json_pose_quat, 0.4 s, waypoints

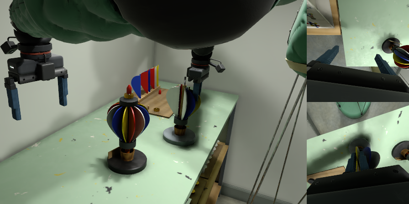R 467 36 199, 0 0 -100, -17 99 0, 12. L 579 622 291, 0 0 -100, 0 -100 0, 110. Base. Camera 14 948 547, 55 -76 -35, -80 -60 6
{"right": {"position": [0.467, 0.036, 0.199], "rotation": [0.000, 0.083, -0.997, 0.001], "gripper": 0.012}, "left": {"position": [0.579, 0.622, 0.291], "rotation": [0.002, 1.000, -0.002, -0.002], "gripper": 0.110}, "base": [0.000, 0.000, 0.000]}

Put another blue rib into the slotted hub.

{"right": {"position": [0.472, 0.030, 0.252], "rotation": [0.000, 0.079, -0.997, 0.001]}, "left": {"rotation": [0.001, 1.000, -0.002, -0.002]}}
